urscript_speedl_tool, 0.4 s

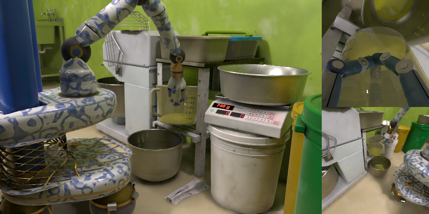R 81 345 1348, 2 96 28, -73 -18 66, 1, tips 0 -9 143, 7 -3 146, -7 4 146. Camera 769, 0 26 96, 100 -1 0

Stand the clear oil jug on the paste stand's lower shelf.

speedl(in_tool([-0.077, 0.018, 0.064, -0.05, -0.23, 0.24]), a=5)
rq_move(219)
set_thumb([0.000, 0.000, 0.000])
set_index([0.000, 0.000, 0.000])
set_middle([0.000, 0.000, 0.000])
